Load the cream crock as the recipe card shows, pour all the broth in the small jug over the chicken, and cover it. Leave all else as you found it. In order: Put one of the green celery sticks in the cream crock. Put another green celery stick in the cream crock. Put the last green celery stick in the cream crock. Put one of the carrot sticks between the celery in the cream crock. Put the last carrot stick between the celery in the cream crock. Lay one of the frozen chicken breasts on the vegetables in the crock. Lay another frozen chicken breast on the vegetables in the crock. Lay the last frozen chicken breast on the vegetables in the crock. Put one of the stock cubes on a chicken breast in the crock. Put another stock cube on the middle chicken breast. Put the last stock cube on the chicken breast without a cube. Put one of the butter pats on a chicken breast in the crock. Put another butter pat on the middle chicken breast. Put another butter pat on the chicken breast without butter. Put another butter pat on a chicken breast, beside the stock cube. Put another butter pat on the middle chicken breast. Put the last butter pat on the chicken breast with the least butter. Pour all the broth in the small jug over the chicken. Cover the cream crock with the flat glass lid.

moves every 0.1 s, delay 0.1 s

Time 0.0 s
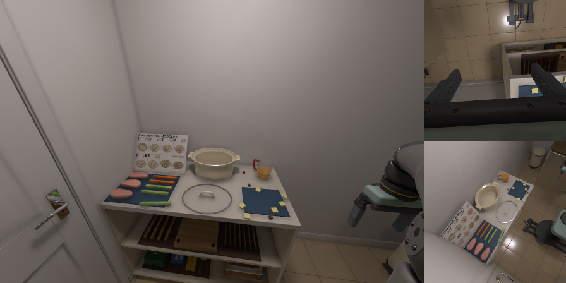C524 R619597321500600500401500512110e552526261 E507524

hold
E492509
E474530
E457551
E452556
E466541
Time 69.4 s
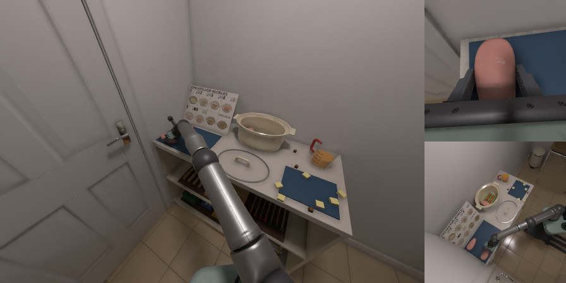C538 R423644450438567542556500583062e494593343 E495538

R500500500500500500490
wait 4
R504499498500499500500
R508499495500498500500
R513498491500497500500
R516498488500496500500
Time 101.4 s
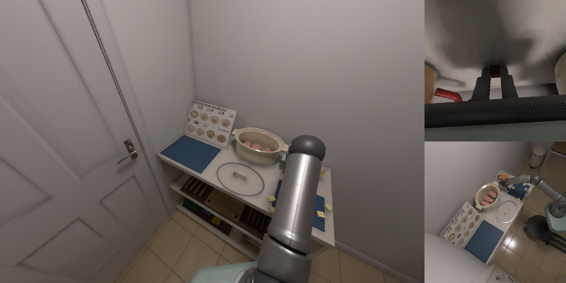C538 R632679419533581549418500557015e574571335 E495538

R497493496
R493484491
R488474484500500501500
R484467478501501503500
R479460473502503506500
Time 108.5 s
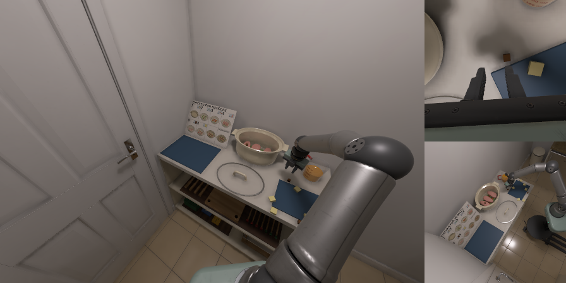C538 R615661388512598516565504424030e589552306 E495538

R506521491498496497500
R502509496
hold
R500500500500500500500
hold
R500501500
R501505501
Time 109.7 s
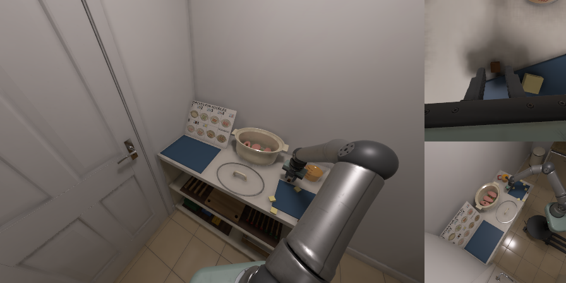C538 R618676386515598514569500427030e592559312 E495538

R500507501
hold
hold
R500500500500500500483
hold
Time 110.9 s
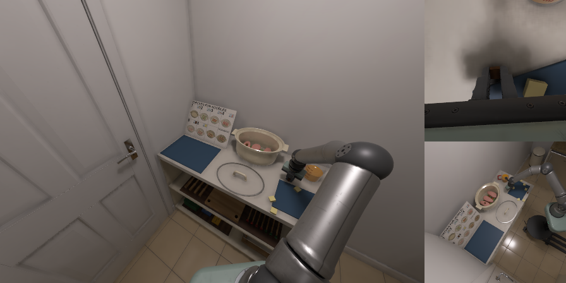C538 R619677387515598514569500427015e593561313 E495538

R483456509500497500500
R476449513500496500500
R472448515500496500500
R470449518500496500500
R469450522499496500500e486489499
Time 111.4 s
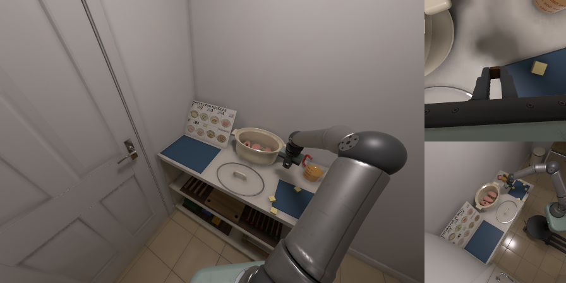C538 R607651393514598516573500432015e585549307 E495538

R469457530499495500500e488498508
R470466539500494500500
R472478548500494500500
R475490555500495500500
R479503559500495500500
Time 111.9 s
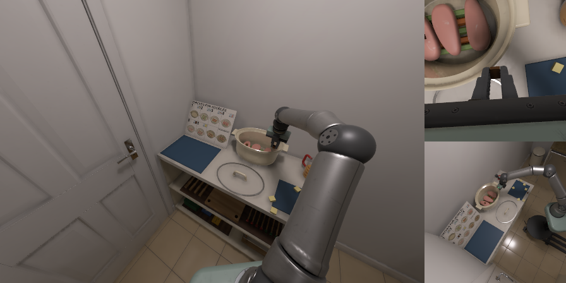C538 R591632414513598516580500440015e577550315 E495538

R482511558501495500500
R486513552501496500500
R488511546501496500500
R491509534
R495506522501498499500
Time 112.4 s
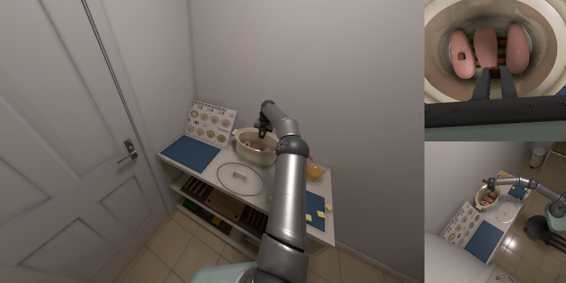C538 R582637443510598517584500446015e567577341 E495538

R499502511
hold
hold
hold
R500506500
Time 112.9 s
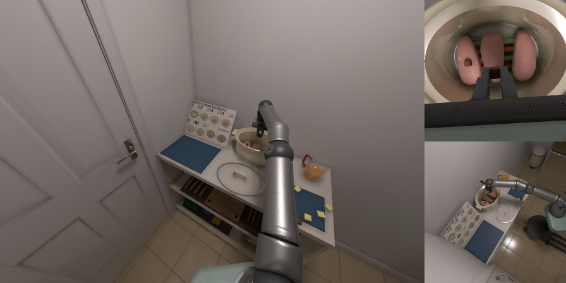C538 R581638447511598518585500448015e561587347 E495538

R500514500
R499526501
R498536501
R499540501
R499538501
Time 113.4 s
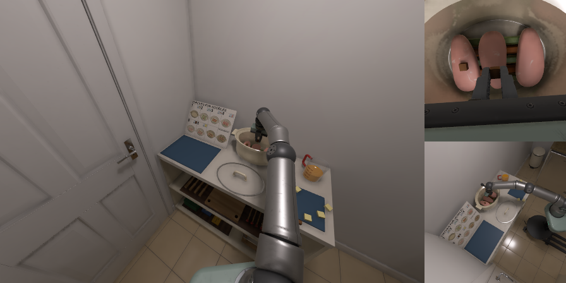C538 R580649447511598518585500448015e564588346 E495538

R499531501
R500521501
R500515500
R499511500500500500509
hold
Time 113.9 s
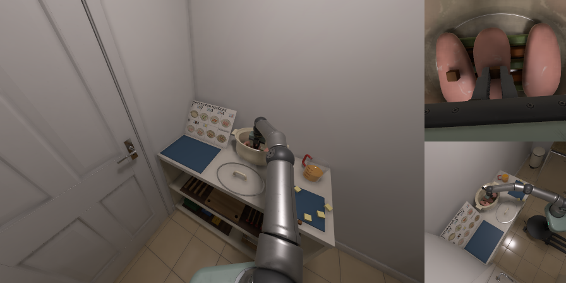C538 R580665447511598518585500448016e565594348 E495538

R500501500
hold
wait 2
R500491500
R500480500
R500464500
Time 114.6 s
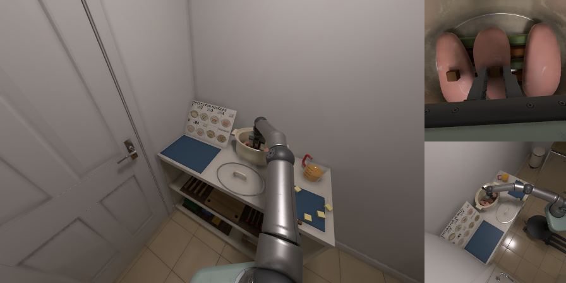C538 R580663447511598518585500447024e565594348 E495538

R500451498500502500500
R502446488500508502500
R505449476501516504500
R509461463502526505500e522443465
R510475452502533507506e522441456
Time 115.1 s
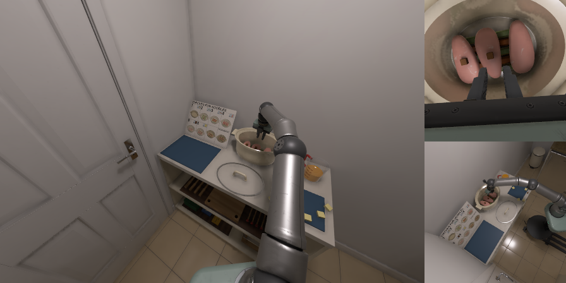C538 R582637440511598518574504433024e566578342 E495538

R512485444502537508500e515444453
R513492440502541508500e507449452
R512502440502542508500e501457455
R512512441502541508500
R512519442502540507500
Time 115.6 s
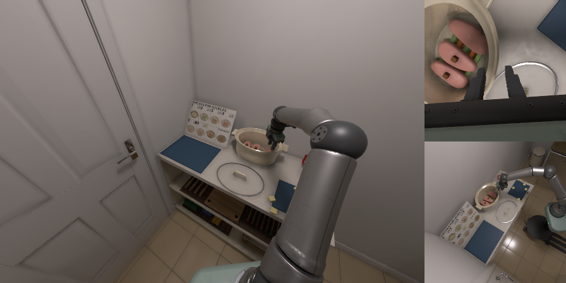C538 R588633408509598515507515401030e572548316 E495538

R512523443502540507500
R512525444501539507500
R512526444501539507500
R512525444501539506500
R512525444501539506500
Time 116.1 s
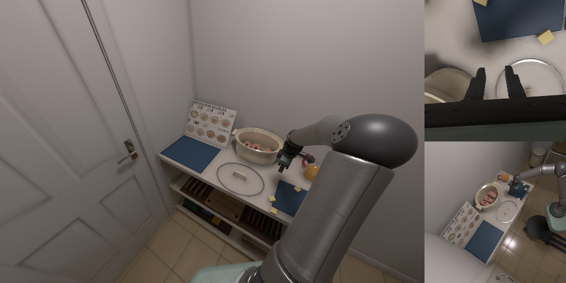C538 R595646376507599514434515426030e569535300 E495538

R511525444501539506500
R512525444501539506500
R512525444501539505500
R512525445500538505500
R511524447500537505500
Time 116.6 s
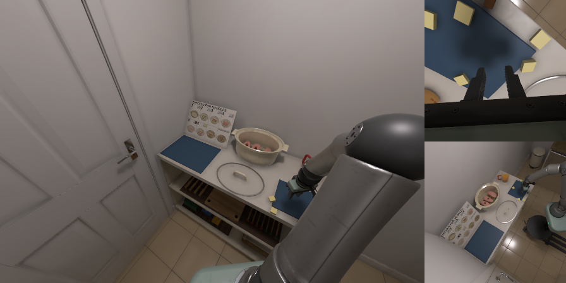C538 R601660345506599511400507493030e567531292 E495538

R510522452500534505500
R507516463500525503500
R505509477500516502500
R502504490
R500502497500501500500
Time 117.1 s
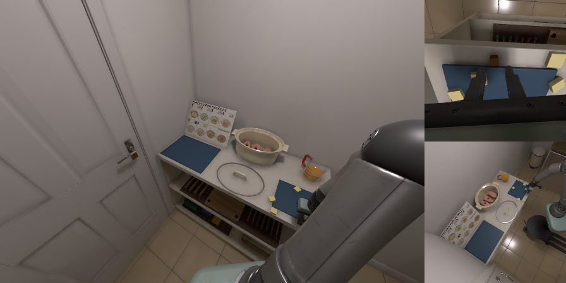C538 R605669325504599510409500541030e571531288 E495538

hold
R500499501500500500500
R501500501
R500506501
R500512501
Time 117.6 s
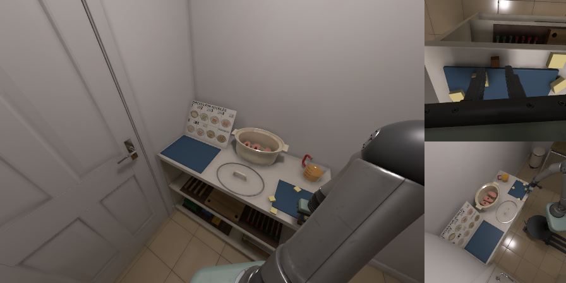C538 R605670325504599510409500541030e572532288 E495538

R501517501
R501520502500501500500
R500519502
R500514502
hold
